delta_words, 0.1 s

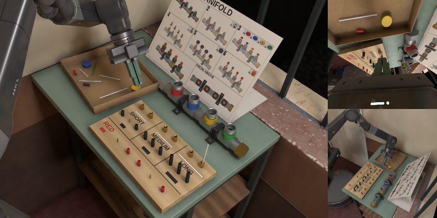R -30 751 840, 34 83 -44, 86 -8 51, 3. Base. Camera 855, 5 72 70, 100 -7 0

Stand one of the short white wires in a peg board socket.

R right 17 near 28 tipnear 8 ccw 2 tipright 4 close 3 B500500500
